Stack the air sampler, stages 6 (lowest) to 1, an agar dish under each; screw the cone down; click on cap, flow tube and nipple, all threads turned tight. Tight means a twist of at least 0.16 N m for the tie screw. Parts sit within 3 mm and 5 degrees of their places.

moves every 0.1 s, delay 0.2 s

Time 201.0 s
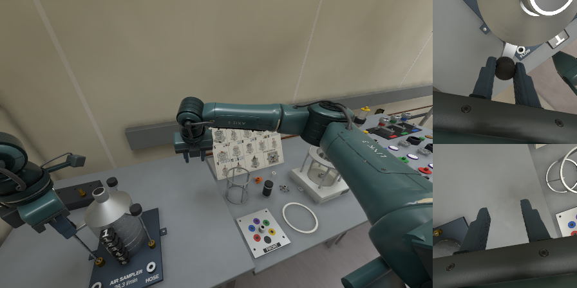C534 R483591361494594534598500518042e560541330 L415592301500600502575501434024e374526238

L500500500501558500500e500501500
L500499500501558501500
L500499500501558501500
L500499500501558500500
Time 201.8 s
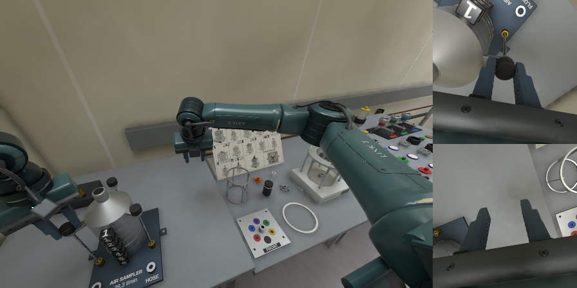C534 R483591360494594534598500518042e560541330 L415592301499600501424500435024e373528238

L500499500500538500500
L500500500500535500500e500499500
L500500500500526500500
L500500500500516500500
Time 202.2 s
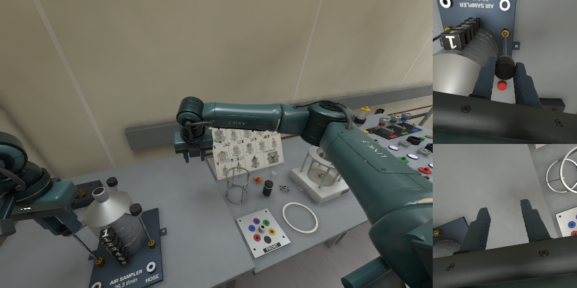C534 R483591360494594534598500518042e560541330 L415592301500600502401500490025e373530238

hold
hold
L500500500500501500500
hold
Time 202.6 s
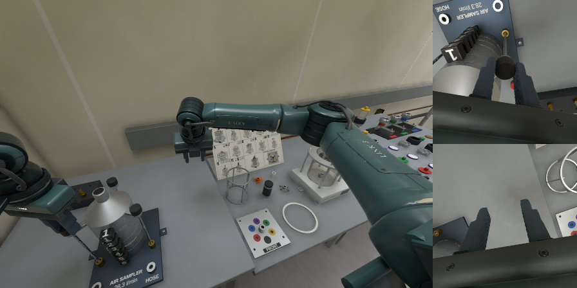C534 R483591361494594534598500518042e560541330 L415592301500600502400499509024e373529238

L500500500500501500516
hold
hold
hold
L500498500
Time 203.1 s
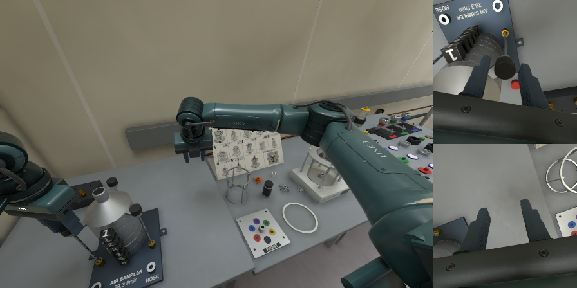C534 R483591361494594534598500518042e560541330 L415592301500600502400499510040e373529238

L500492500
L499484502500498500515
L496478510499491499500
L493477521499483498500
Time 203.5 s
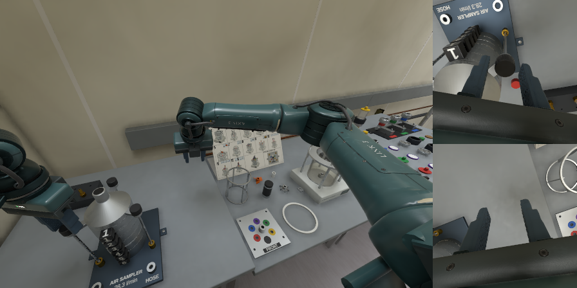C534 R483591360494594534598500518042e560541330 L415590301500600502400499510040e373529238

L489484532498474497500
L487492538497469495500
L486497541497467495500e513497526
L486500540497466495500e514498526
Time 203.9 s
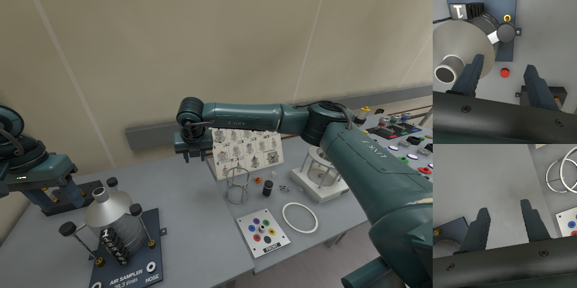C534 R483591361494594534598500518042e560541330 L412582311504600500402503480055e375526243

L488509535497466496500
L490520528497466496500
L493529522497466496500
L494534519498466495500
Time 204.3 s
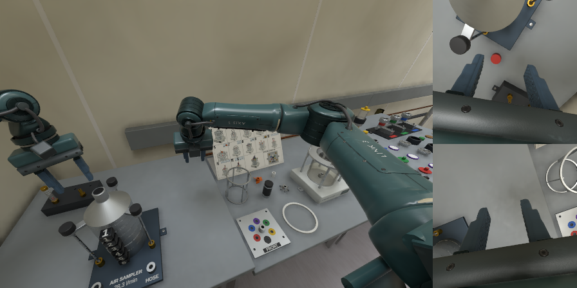C534 R483591360494594534598500518042e560541330 L406583327512599499425508434055e381526254

L495537517498466495500
L496539516497466495500
L496540515497466496500
L496541514497466496500e505516507
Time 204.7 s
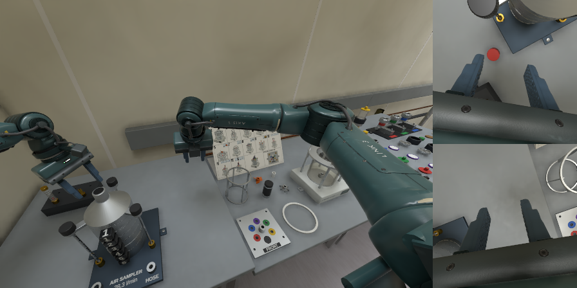C534 R483591361494594534598500518042e560541330 L404598335520598503468509406055e383533259

L496542514498466495500
L495541514498467495500
L496540513497468495500
L496535512497471496500
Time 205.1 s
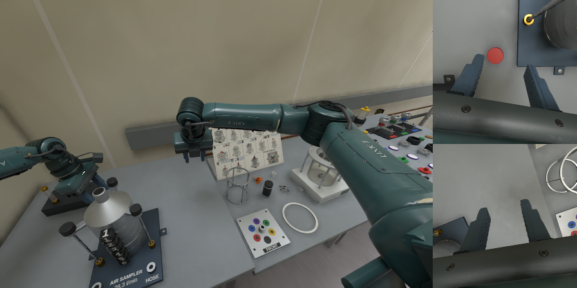C534 R483591361494594534598500518042e560541330 L402617342524597510519506402055e385542263

L497527509498478497500
L498517506499486499500
L499508503500493500500
hold
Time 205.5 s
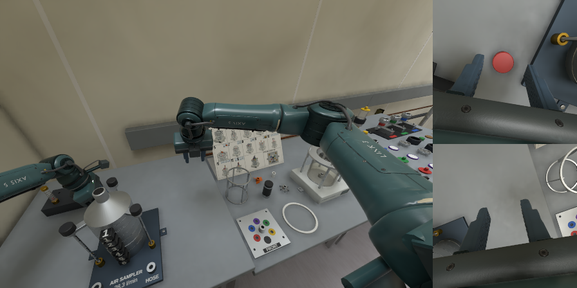C534 R483591360494594534598500518042e560541330 L400630346525596516554500416055e389551267

hold
hold
L500504499
L500510498
L500516498
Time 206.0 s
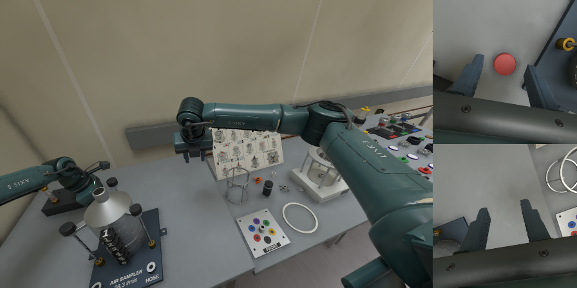C534 R483591361494594534598500518042e560541330 L400631347524596517557500418055e390552267

L500519499
L500516500
L501511500
L501505500
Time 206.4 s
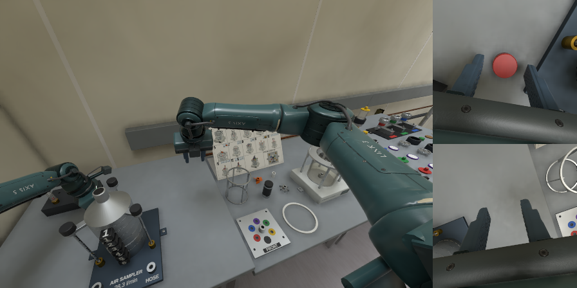C534 R483591361494594534598500518042e560541330 L400637346524596517557500418055e391556268

hold
hold
L499500500500500500467
hold
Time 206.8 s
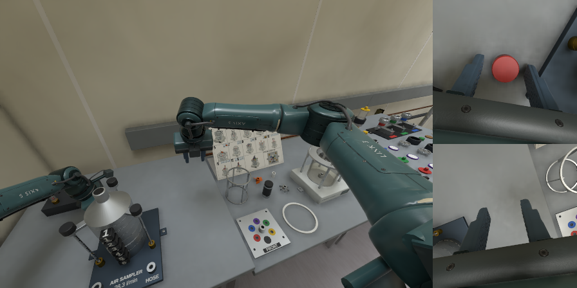C534 R483591361494594534598500518042e560541330 L400640346524596517557500418055e392558268

L500500500
hold
hold
hold
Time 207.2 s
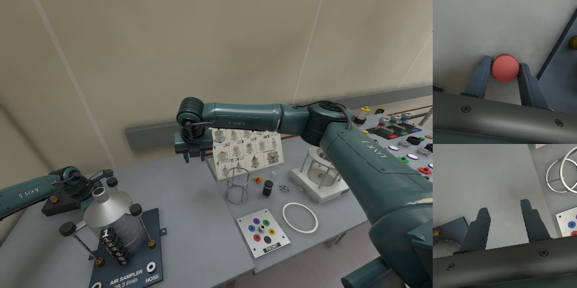C534 R483591361494594534598500518042e560541330 L400640346524596517557500418035e392558268

L500498500
L501491499500499500500
L501480498500497500500
L503466496500494500500
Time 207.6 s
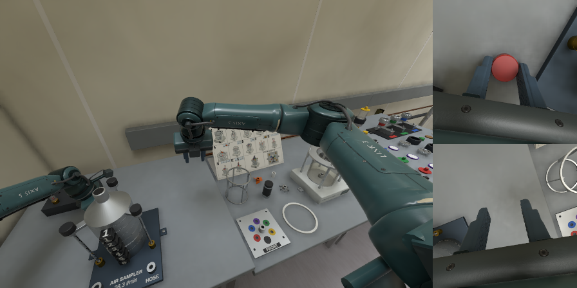C534 R483591360494594534598500518042e560541330 L400640346524596517557500418034e392557268

L505454494500492500500
Re500500499 L506448492499489500500e485462484
L507447491499488500500e488460483
L507447490499487499500
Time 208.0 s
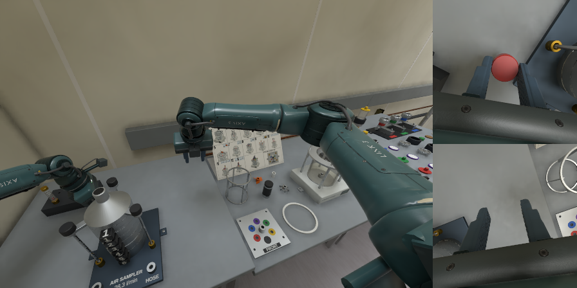C534 R483591361494594534598500518042e560541330 L402624344522596520565501424034e386548263

L507447490499487499500
L507446491500487500500
L508447490500487500500
L509448488499487500500
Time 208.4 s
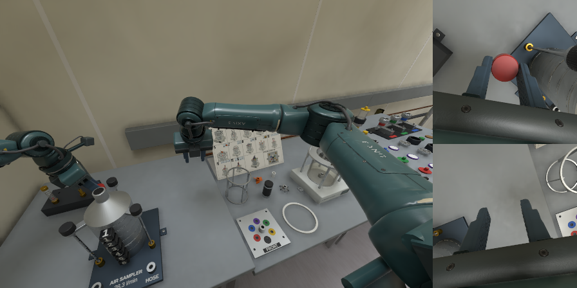C534 R483591361494594534598500518042e560541330 L405600340519595524578500438034e381532256

L512449485499486500500e501470484
L516453480499485500500
L520459474499484500500
L525472467499484500500
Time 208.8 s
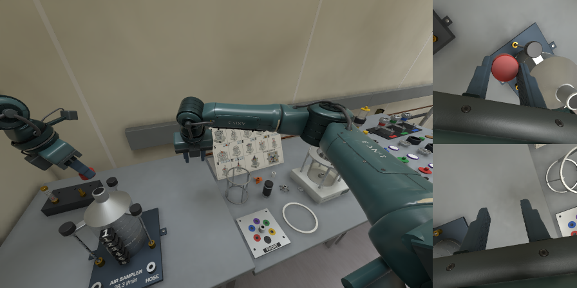C534 R483591360494594534598500518042e560541330 L409577334513595527590500455034e380519248

L529485461499485500500
L530499460500486500500
L528508463500486500500e501489487
L519514475499489500500
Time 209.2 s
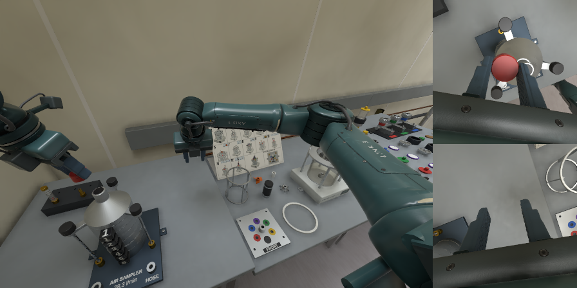C534 R483591361494594534598500518042e560541330 L421567319507595529597500477034e380510239

L510515488499493500500
L503510496
L501504499500499499500
hold
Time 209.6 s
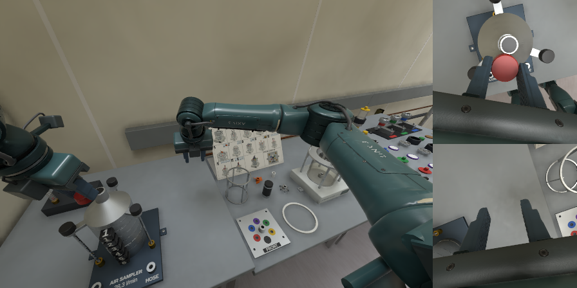C534 R483591360494594534598500518042e560541330 L428573310502595530600500491034e380508236

L500500500
L500500502
L500500508
L501500513
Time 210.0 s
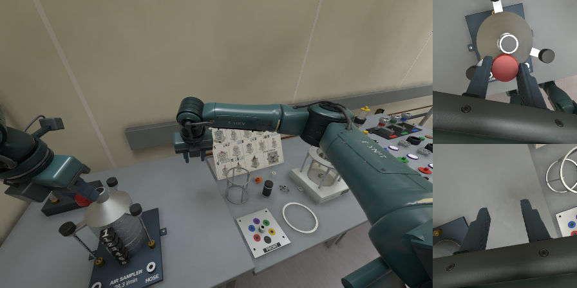C534 R483591360494594534598500518042e560541330 L428573310503595530600500491034e380508236

L502501516
L503503516501500500500
L502505510
L500506504
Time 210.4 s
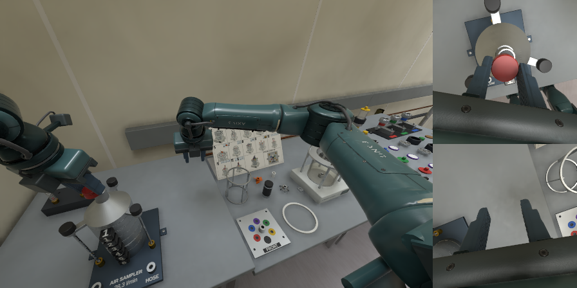C534 R483591360494594534598500518042e560541330 L429574315503595530600500491034e381508240

L500505500
L500504499
hold
hold
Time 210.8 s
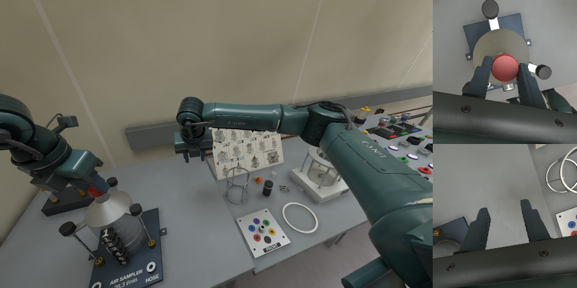C534 R483591361494594534598500518042e560541330 L429576317503595530600500491034e382509242

hold
L500503500
L500506500
L500508500
L500508500
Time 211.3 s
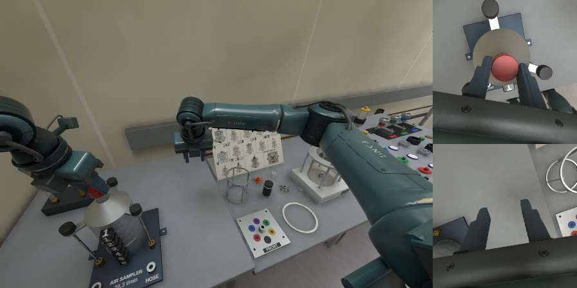C534 R483591361494594534598500518042e560541330 L429577317503595530600500491034e382509243

L500511500
L500514500
hold
hold
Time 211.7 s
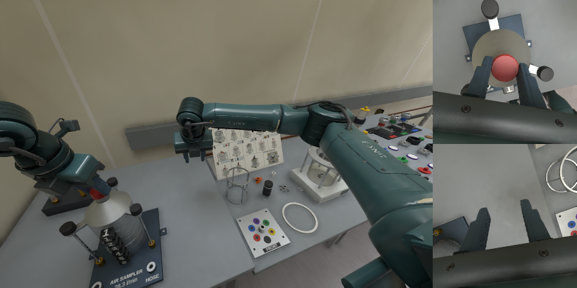C534 R483591361494594534598500518042e560541331 L429578318503595532600500491034e381510243

L499511500
L500508500e502498502
L500506500
L500503500
L500500500
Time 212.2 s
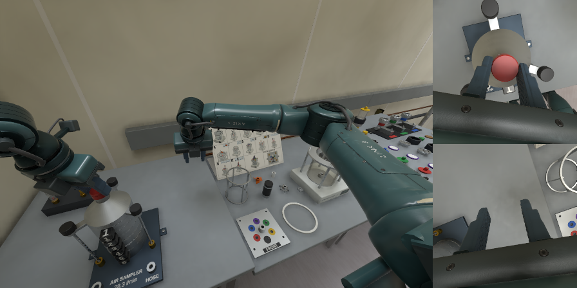C534 R483591361494594534598500518042e560541331 L429578317503595532600500491034e382509243

L500498500
hold
L500498500
hold
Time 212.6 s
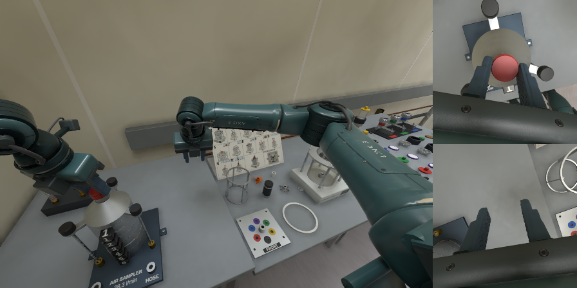C534 R483591360494594534598500518042e560541330 L429577317503595530600500491034e382509243

hold
L500500500
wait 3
L500500500500500500514
hold
hold
L500500499
L500497499
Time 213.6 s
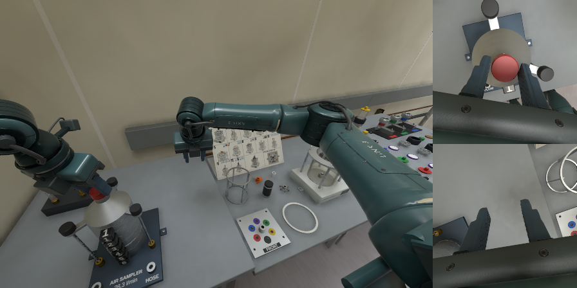C534 R483591361494594534598500518042e560541330 L429578317503595530600500491043e382509243

L500488500
L496482505500499501494
L488482515501496501500
L479487527501494500500
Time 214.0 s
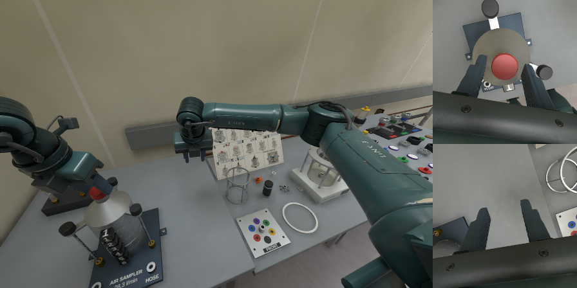C534 R483591360494594534598500518042e560541330 L429575317503595530600500491048e382508242

L471497535502492500500
L466506537502490501500e504506515
L462513534502490501500e503508514
L459516528503490501500e500511511
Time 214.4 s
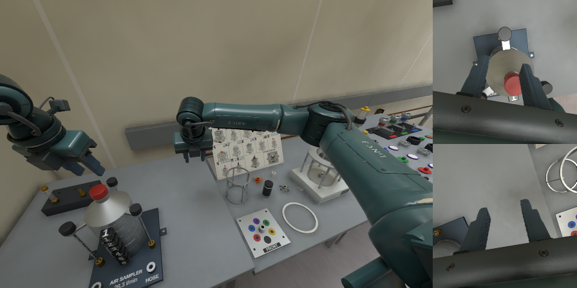C534 R483591361494594534598500518042e560541330 L421570327500595532600500500042e383508245

L456519523503490501500e498513507
L454521518503489501500
L454523514502489501500
L454524510502490501500e491523501
